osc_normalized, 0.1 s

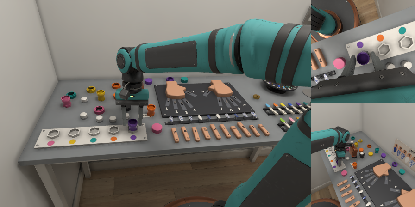R 306 336 49, -26 -3 -96, -12 99 0, 45. Camera -226 234 527, 81 3 -59, 8 -100 5

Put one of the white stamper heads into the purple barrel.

[0.002, -0.001, 0.031, 0.000, 0.000, 0.000, 0.19]
